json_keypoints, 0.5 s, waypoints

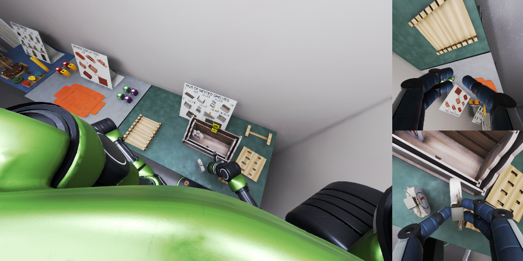R 272 -75 189, 38 -11 -92, 26 -94 22, 12, tips 0 -16 144, 12 14 146, -12 14 147. L 301 573 318, 45 30 -84, -68 73 -11, 14, tips 0 16 145, 12 -16 147, -12 -15 147. Base. Camera 91 14 1021, 41 9 -91, 21 -98 0
{"right": {"points": [226.6, -62.2, 299.4, 268.0, -59.8, 185.7, 276.5, -90.1, 192.7], "thumb": [0.0, -15.7, 144.4], "index": [11.5, 13.8, 146.3], "middle": [-11.5, 13.5, 146.6]}, "left": {"points": [246.5, 537.1, 418.3, 289.6, 585.0, 315.6, 312.7, 560.2, 319.4], "thumb": [0.0, 16.1, 145.4], "index": [11.5, -15.5, 146.8], "middle": [-11.5, -14.6, 146.6]}, "base": [0.0, 0.0, 0.000]}

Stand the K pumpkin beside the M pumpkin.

{"right": {"points": [213.4, -69.2, 272.4, 295.5, -59.0, 184.8, 306.9, -70.6, 196.5], "thumb": [0.0, -2.5, 139.1], "index": [11.5, 2.5, 141.8], "middle": [-11.5, 1.4, 142.1]}, "left": {"points": [246.2, 537.2, 418.3, 289.1, 585.3, 315.7, 312.5, 560.2, 319.4], "thumb": [0.0, 15.8, 145.4], "middle": [-11.5, -14.9, 147.1]}, "base": [0.0, 0.1, 0.000]}
